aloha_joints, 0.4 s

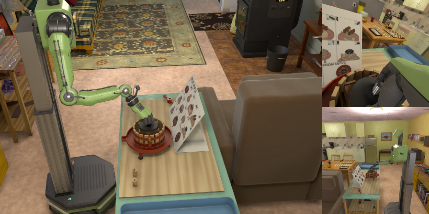R joints -4 30 99 -66 70, 468 -389 181, 18 10 -98, 56 -83 2, 32, tips 15 14 124, 15 77 126, 6 44 74, -10 40 65. Torso joints 929. Base. Camera 263 -1842 1292, 15 81 -57, 98 -20 -1
[-0.074, 0.518, 1.727, -1.158, 1.220, 0.33, 0.015, 0.014, 0.124, 0.015, 0.077, 0.126, 0.006, 0.044, 0.074, -0.010, 0.040, 0.065, 0.929, 0.000, 0.000, 0.000]

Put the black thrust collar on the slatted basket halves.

[-0.078, 0.534, 1.778, -1.204, 1.226, 0.31, 0.014, 0.016, 0.125, 0.015, 0.077, 0.126, 0.006, 0.044, 0.073, -0.010, 0.040, 0.066, 0.929, 0.000, 0.000, 0.000]
